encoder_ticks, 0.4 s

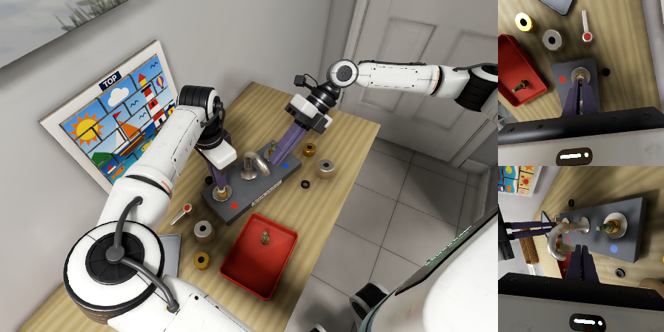R joints 80 32 -81 82 118 -59 -135, 519 18 94, -4 75 -66, -11 -66 -74, 3. L joints 108 28 -111 76 -72 81 142, 548 171 86, 1 0 -100, 99 13 1, 6. Torso joints 334. Base. Camera 174 281 660, 52 -28 -81, -54 -84 -6
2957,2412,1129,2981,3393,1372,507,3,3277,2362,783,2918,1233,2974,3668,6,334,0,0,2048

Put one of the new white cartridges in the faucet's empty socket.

3123,2280,1034,2858,3314,1203,547,25,3283,2359,773,2919,1244,2974,3667,22,333,0,0,2048
